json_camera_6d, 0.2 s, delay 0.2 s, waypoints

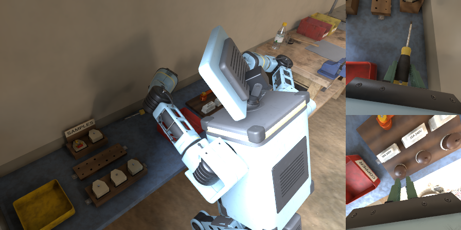R 288 -91 1330, -7 73 68, 91 -23 34, 15. L -129 -34 1325, -52 77 35, -50 -62 60, 33. Base. Camera 973, 7 -73 -68
{"right": {"position": [0.288, -0.091, 1.330], "rotation": [-0.402, -0.647, 0.648, 0.913, -0.226, 0.340], "gripper": 0.015}, "left": {"position": [-0.129, -0.034, 1.325], "rotation": [-0.686, -0.138, -0.714, -0.504, -0.617, 0.604], "gripper": 0.033}, "base": [0.000, 0.000, 0.000]}

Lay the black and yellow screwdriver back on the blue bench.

{"right": {"position": [0.287, -0.091, 1.330], "rotation": [-0.402, -0.641, 0.653, 0.912, -0.221, 0.344], "gripper": 0.015}, "left": {"position": [-0.147, 0.004, 1.367], "rotation": [-0.644, -0.158, -0.748, -0.537, -0.604, 0.589], "gripper": 0.000}, "base": [0.000, 0.000, 0.000]}
